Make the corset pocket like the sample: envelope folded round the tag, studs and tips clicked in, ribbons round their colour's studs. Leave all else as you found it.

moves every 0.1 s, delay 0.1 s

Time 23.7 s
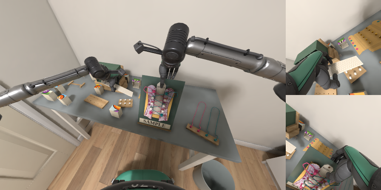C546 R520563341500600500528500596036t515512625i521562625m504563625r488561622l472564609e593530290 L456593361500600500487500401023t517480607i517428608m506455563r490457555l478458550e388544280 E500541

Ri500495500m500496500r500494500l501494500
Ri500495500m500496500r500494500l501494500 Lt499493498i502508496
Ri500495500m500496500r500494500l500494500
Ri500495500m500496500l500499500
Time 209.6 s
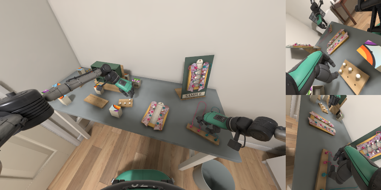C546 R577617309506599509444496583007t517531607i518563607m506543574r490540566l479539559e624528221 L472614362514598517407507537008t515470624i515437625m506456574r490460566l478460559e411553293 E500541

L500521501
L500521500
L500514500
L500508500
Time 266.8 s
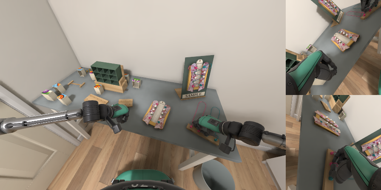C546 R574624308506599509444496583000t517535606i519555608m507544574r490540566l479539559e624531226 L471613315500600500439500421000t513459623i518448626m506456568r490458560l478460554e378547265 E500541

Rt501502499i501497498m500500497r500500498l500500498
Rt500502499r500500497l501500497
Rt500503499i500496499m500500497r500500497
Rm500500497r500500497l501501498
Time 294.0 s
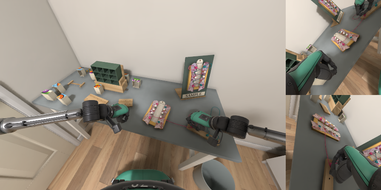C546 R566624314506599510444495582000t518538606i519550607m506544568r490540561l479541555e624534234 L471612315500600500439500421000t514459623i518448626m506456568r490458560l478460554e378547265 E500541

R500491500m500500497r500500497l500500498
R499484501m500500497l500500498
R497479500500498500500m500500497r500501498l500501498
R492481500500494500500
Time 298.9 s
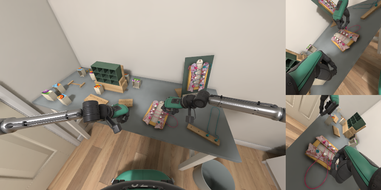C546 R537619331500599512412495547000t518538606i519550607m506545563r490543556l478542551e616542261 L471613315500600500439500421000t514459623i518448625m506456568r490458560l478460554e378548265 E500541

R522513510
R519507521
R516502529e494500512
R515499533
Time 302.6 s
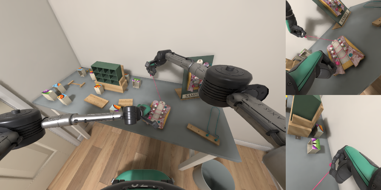C546 R511598403506599510444494583000t518538606i519550607m506545563r490543556l478542551e558539302 L500624326503600505453506412000t511455623i518449626m506455563r490457556l478458551e405564285 E500541

R497512463500491500500 Lt505489496i501514494
R495514457499490501500e543495490 Li502515494m500500501r500501501l501501501
R497515454499489501500 Lt506485494i503518492
R500516453499487500500 Lr499500500
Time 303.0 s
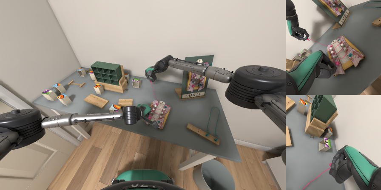C546 R510602386504599512434494575000t518538606i519550607m506545563r490543556l478542551e576537298 L500624326503600505453506412000t511455623i520449626m506455564r490457557l478459552e404564285 E500541

R507519457499485500500 Li500517493m500500499l500500499
R515522463499483500500
R521523467498483500500 Lt506487495i501515493r500500499
R524522469498484500500 Lt506500501i500502500m500501502r500501501l501500501
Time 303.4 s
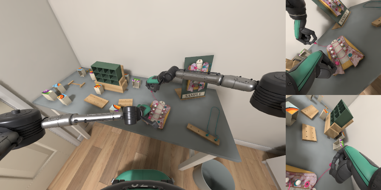C546 R513610368502599513419494559000t518538606i519550607m506545563r490543556l478542551e590541291 L500624326503600505453506412000t509454623i517450625m506455563r489457557l478459551e404564285 E500541

R521520473499488500500e523506483 Lt506496499i500505498m500501505r501501504l501501504
R515518479 Lt506488496i501515494m500500503r500501502l501501502
R508513487 Lt505492498i501511496l500500501
Lt505502501i500499500m500500502r500500501l500500501
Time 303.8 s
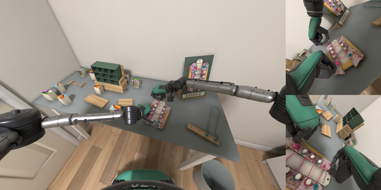C546 R521618357501599512412495547000t518538606i519550607m506545563r490543556l478542551e597543285 L500624326503600505453506412000t509455623i517450625m506456567r490458559l479460554e404564285 E500541

R500502500 Li500499500m500501504r500501504l500501503
Lt506502501m500501505r500501505l501501504
Lt505499501i500502500m500500504r500501504l501501504
Lt505498500i500503499
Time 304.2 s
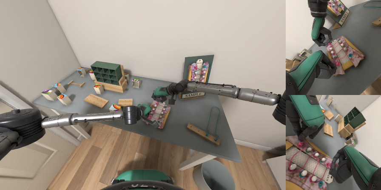C546 R521618356501599512412495547000t518538606i519550607m506545563r490543556l478542551e597543285 L500624326503600505453506412000t510456623i517449625m506457571r490460563l479461557e404564285 E500541

Lt506486495i502516493m500500499r500500499l500500499
Lt506485494i503519492m500500497r500500497l501500497
R500501502 Lm500500497
R500502503 Li498509496m500500497r500500497l501499498
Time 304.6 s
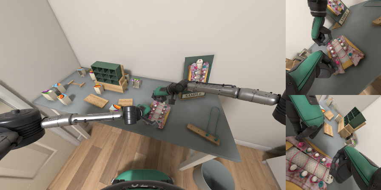C546 R521618356501599512412495547000t518538606i519550607m506545563r490543556l478542551e598543285 L500625326503600505453506412000t511449621i521457623m506456570r490460562l479461556e404564284 E500541

Li500509496m500500497r500500497l500500498
Lt507507504i499492503m500500497l500500498
Lm500500499r500499500l500499500
Lm500501503r500499503l500500503
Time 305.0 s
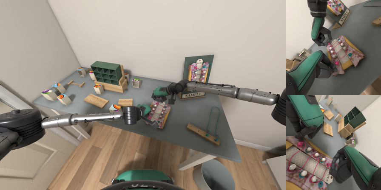C546 R521619357501599512412495547000t518538606i519550607m506545563r490543556l478542551e597543285 L500624326503600505453506412000t508450621i518457623m506456568r490460560l479461554e404564284 E500541

Lm500501504r500500504l500500504
R502498502 Lm500501504r500500504
R511488506500504500500 Lm500500504l500500502
R520477513500509500500 Lr500500502l500500502
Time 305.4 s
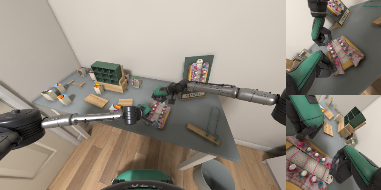C546 R522618357501599512412495548000t518538606i519550607m506545563r490543556l478542551e598542284 L500624326503600505453506412000t508450622i518455624m506456571r490459564l479461558e404564284 E500541

R523474524500512500500
R521478535500515500500
R517482542500516500500e488491511
R513482545500516500500e483490515
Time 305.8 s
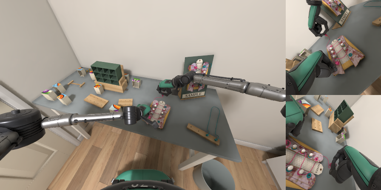C546 R531608368503599512423495564000t518538606i519550607m506545563r490543556l478542551e597538286 L500624326503600506453506412000t508450622i518455624m506456573r490459566l478461559e404564284 E500541

R507482544500516500500
R502483544500516500500
R498481544501515499500
R495481543501514499500
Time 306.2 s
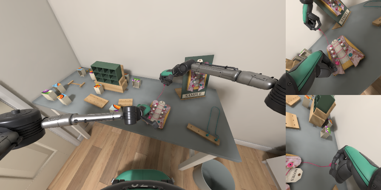C546 R534600387504599510440495580000t518538606i519550607m506545563r490543556l478542551e586536294 L500624326503600506453506412000t508450622i518455624m506456573r490459566l478461559e404564284 E500541

R494482543501514499500
R494482542501514499500
R494486534501512499500
R494493524500508500500
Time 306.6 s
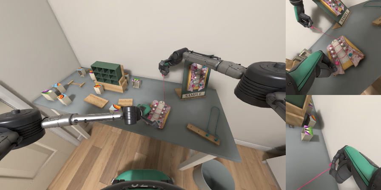C546 R532592404507599509458495590000t518538606i519550607m506545563r490543556l478542551e567535301 L500624326503600506453506412000t508450622i518455624m506456573r490459566l478461559e404564284 E500541

R492511509500502500500
R488529497501497499500
R487540489501494499500e505514497
R487540485501492500500e510513497
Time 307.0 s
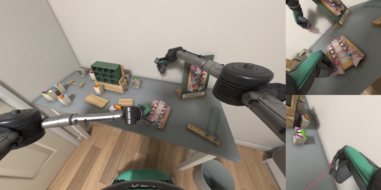C546 R528599406508599509459495591000t518538606i519550607m506545563r490543556l478542551e562540302 L500624326503600506453506412000t508450622i518455624m506456573r490459566l478461559e404564284 E500541

R488534477500488500500
R489527468499484500500 Lm500500501
R492517463500482501500
R494512460500481501500
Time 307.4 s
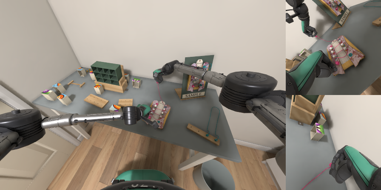C546 R523612395506599510442495581000t518538606i519550607m506545563r490543556l478542551e574544298 L500625326503600505453506412000t508450622i518455624m506456573r490459566l478461559e404564284 E500541

R496507458499481500500
R497504458499482500500e532499485
R498503459499483500500e529498485
R499502460499485501500e526499485
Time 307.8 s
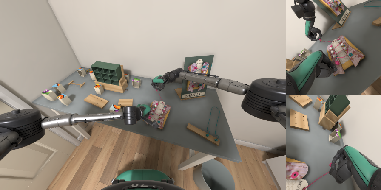C546 R522615377503599512423495563000t518538606i519550607m506545563r490543556l478542551e587544292 L500625326503600505453506412000t508450622i518455624m506456573r490459566l478461559e404564284 E500541

R500503461499487501500e524500485
R500504465499490500500
R499508472499494500500
R499510480499497500500
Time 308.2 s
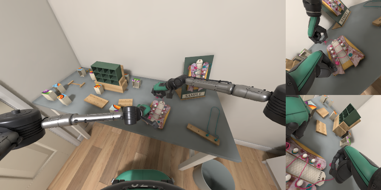C546 R521616361501599513413494549000t518538606i519550607m506545563r490543556l478542551e596544286 L500625326503600506453506412000t508450622i518455624m506456573r490459566l478461559e404564284 E500541

R499508489499498500500
hold
hold
hold
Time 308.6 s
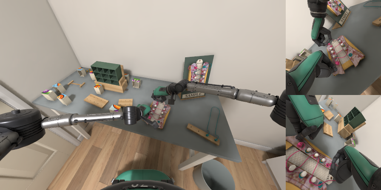C546 R521619357500599512412495547000t518538606i519550607m506545563r490543556l478542551e597544285 L500625326503600506453506412000t508450622i518455624m506456573r490459566l478461559e404564284 E500541

R500501501
R499504499t501509496i502492496
R498506498i502492495
R498506499t501510495
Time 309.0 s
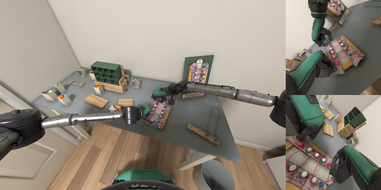C546 R521620356500599512412495547000t518539606i519550607m506545562r490543556l478542551e597545285 L500625326503600506453506412000t508450622i518455624m506456573r490459566l478461559e404564284 E500541

R499504502i502491494
R500503503
R500503502
R500503500
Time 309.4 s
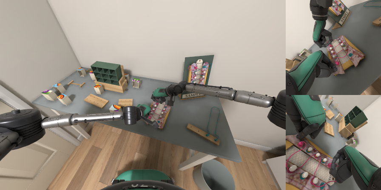C546 R520621357500599512412495547000t518539606i519550607m506545562r490543556l478542551e596546285 L500625326503600506453506412000t508450622i518455624m506456573r490459566l478461559e404564284 E500541

R500504500
R500505500
R500506500
hold
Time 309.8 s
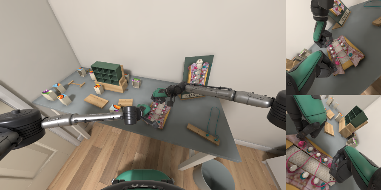C546 R520622357500599512412494547000t518539606i520550607m506545562r490543556l478542551e596546285 L500625326503600506453506412000t508450622i518455624m506456573r490459566l478461559e404564285 E500541

hold
hold
R501506501
R502508501
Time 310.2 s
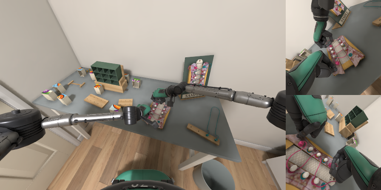C546 R520622357500599512412494547000t518539606i520550607m506545562r490543556l478542551e596546285 L500625326503600506453506412000t508450622i518455624m506456573r490459566l478461559e404564285 E500541

R502509500
R502510500
R502511500
R501511500
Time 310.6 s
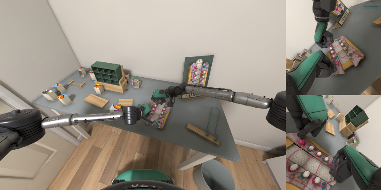C546 R521623357500599512412494547000t518539605i520550607m506545562r490543556l478542551e596547285 L500625326503600506453506412000t508450622i518455624m506456573r490459566l478461559e404564285 E500541

R502512499
R502514499
hold
hold
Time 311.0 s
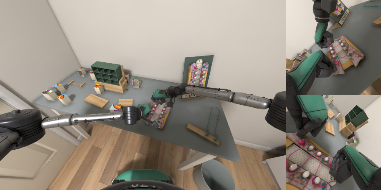C546 R521624358500599513412493547000t518539605i520550606m506545562r490543556l478542551e596547286 L500625327503600506453507412000t508450622i518455624m506456573r490459566l478461559e404564285 E500541

hold
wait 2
R501510499t500508497i501493497m500500501 L497501501
R501507500t500503499i500500499m500498503r500500503l501498502 L497493501
R500504501t500495502i499509501m500498508r500497505l501497504 L498481501
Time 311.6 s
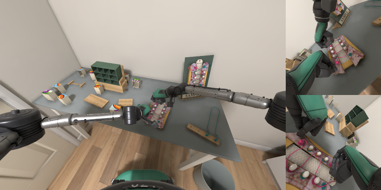C546 R521624357500599512412494547000t518539604i520550606m506544564r490543557l479541552e596547285 L499623326502600505453505412000t508452623i518454624m506456574r490459566l478461559e404564284 E500541

R499500501t499492503i497512502m500500506r500498508l501498507 L497473500
R499499501t500490504i498512502m500500505 L484476495499503500500
R500499500t500492503i499506501r500500504l500500503 L470484489498505501500e469480487
Rt500495501m500500502r500500502l500500502 L459491486497507501500e462477478
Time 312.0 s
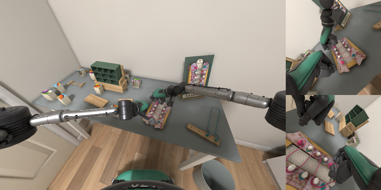C546 R520623357500599512412495547008t518530607i518563608m506543571r490541565l479539558e596547285 L493614323502600504450504414000t508452623i518454624m506456574r490459566l478461559e396557282 E500541

R500498500t500500499m500500502 L454497484497508502500e460477470
R500495500t500502499i500499500m500500502 L451499482497508502500
R500492500m500500502 L455499483497508502500t507505502i499495502
R500485500 L472499490498505501500i500495502
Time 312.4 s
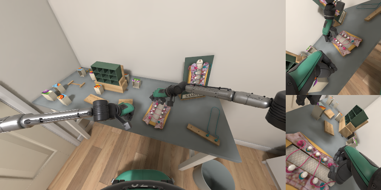C546 R521622357500599512412495547007t518531607i518563608m506543573r490541566l479539560e596546285 L473613316500600500440500420000t508452623i518454624m506456574r490459566l478461559e380548268 E500541

R501479500e505488500 L490500497t506505502
R504477497500501500500e509487496 Lt506505501i500494502
R510479492499502500500e514487491 Lt506498499i501501500
R523486481500504500500 Lt505501500i501498501m500500497r500500497l501500498
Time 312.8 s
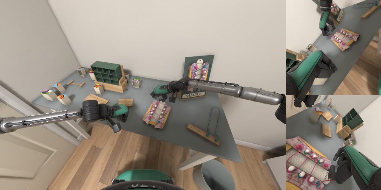C546 R522612355501599512413495549007t518531606i518563608m506543574r490541566l479539560e600541282 L471613315500600499439499421000t508452622i519455624m506456574r490459566l478461559e378547265 E500541

R535495469500507500500 Lt505505502i500494502m500500498r500500498
R542499463500508500500 Lt504506502i500493502m500500499r500500499l500500499
R545501461499508500500 Lm500500501r500500501l500500501
R546501460499509500500 Lm500500502r500500502
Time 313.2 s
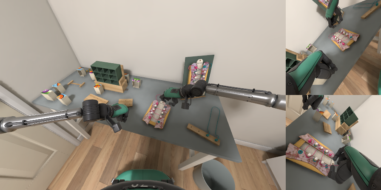C546 R539611341502599512419495558007t518531606i518563608m506543574r490541566l479539560e614538266 L471613316500600499439499421000t508454622i519455624m506456572r490460564l479461558e378547265 E500541

R545501460499509500500 Li501494502
R545500461499509500500 Lt504503501
R546501460499508500500 Lt503503501
R546501460500508500500
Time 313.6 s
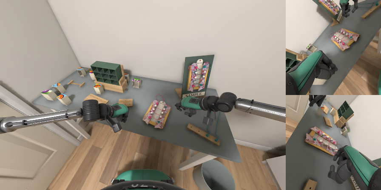C546 R559611324503599512427494568007t518531606i518563608m506543574r490541566l479539560e623534241 L471613316500600499439499421000t509454621i520455624m506456574r490460566l479461559e378547265 E500541

R546501461500509500500 Lt503503501i501494502m500500499r500500499
R546502461499509500500 Ll500500499
R545503461499509500500e494487444
R544505462499508500500e490489449 Lt503502501i501495502m500500499r500500499
